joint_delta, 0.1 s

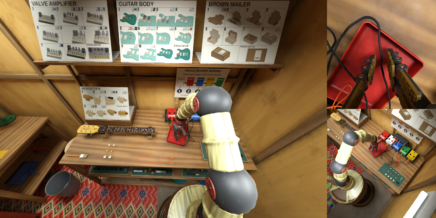R joints -1 18 31 100 0 31 -15, 551 6 51, 0 0 -100, -28 96 0, 24. Torso joints 246. Base. Camera 59 183 900, 70 -8 -71, -11 -99 0

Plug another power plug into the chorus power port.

R500500500500500500500476 B500500500
